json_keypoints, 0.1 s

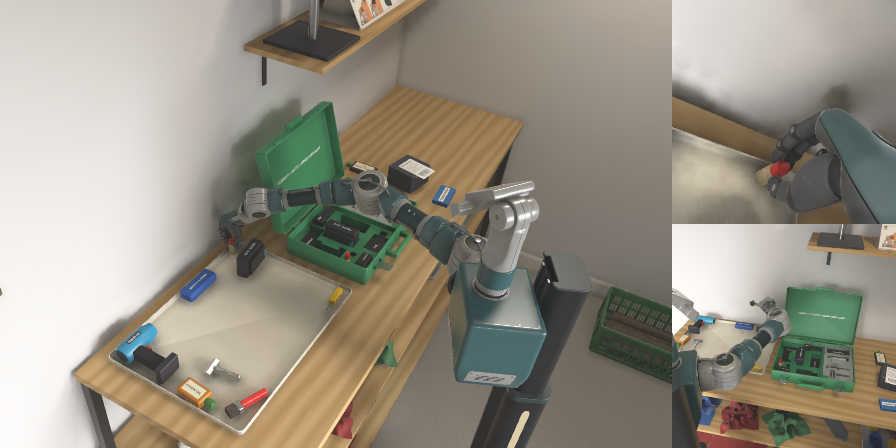R 716 -456 54, 0 0 -100, 80 -61 0, 13, tips 15 33 124, 24 62 125, 7 60 125, -10 41 66, -22 39 60. Base. Camera 384 950 1284, 1 -78 -62, -100 -7 7
{"arm": {"points": [715.9, -456.5, 173.8, 703.0, -445.8, 53.8, 729.6, -466.1, 53.8], "thumb": [15.2, 32.8, 124.4], "index": [23.9, 62.0, 125.2], "middle": [6.5, 60.5, 125.5], "ring": [-10.1, 40.5, 65.9], "little": [-21.7, 38.7, 59.5]}, "base": [0.0, 0.0, 0.000]}

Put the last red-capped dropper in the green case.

{"arm": {"points": [715.9, -456.6, 174.1, 706.1, -448.3, 54.1, 726.6, -463.9, 54.1], "thumb": [15.2, 36.8, 124.4], "index": [23.9, 58.0, 125.2], "middle": [6.5, 55.5, 125.5], "ring": [-10.2, 40.6, 65.4], "little": [-21.4, 38.6, 59.5]}, "base": [-0.1, 0.0, 0.000]}
